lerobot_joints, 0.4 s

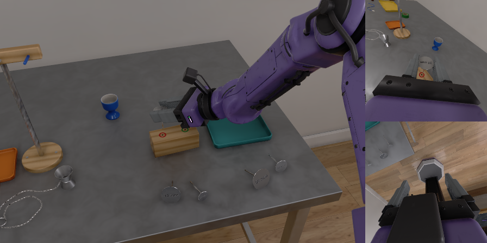R joints 142 11 61 95 114 91 -143, 424 12 312, 0 0 -100, 0 -100 0, 94. L joints 119 -5 -17 89 -84 -47 -16, 616 491 130, 41 82 -40, 90 -44 2, 37. Torso joints 742. Camera -28 441 639, 76 0 -65, -3 -100 -3
{"right_j1.pos": 141.7, "right_j2.pos": 11.1, "right_j3.pos": 61.1, "right_j4.pos": 94.9, "right_j5.pos": 113.6, "right_j6.pos": 91.3, "right_j7.pos": -143.3, "right_grip.pos": 100, "left_j1.pos": 118.6, "left_j2.pos": -5.4, "left_j3.pos": -16.7, "left_j4.pos": 88.6, "left_j5.pos": -84.1, "left_j6.pos": -47.0, "left_j7.pos": -16.4, "left_grip.pos": 39, "t1.pos": 742.5}

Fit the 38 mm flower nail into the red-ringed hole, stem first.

{"right_j1.pos": 141.6, "right_j2.pos": 11.1, "right_j3.pos": 61.1, "right_j4.pos": 94.8, "right_j5.pos": 113.6, "right_j6.pos": 91.3, "right_j7.pos": -143.3, "right_grip.pos": 100, "left_j1.pos": 116.4, "left_j2.pos": -5.8, "left_j3.pos": -17.1, "left_j4.pos": 87.4, "left_j5.pos": -84.4, "left_j6.pos": -47.7, "left_j7.pos": -16.2, "left_grip.pos": 0, "t1.pos": 742.5}
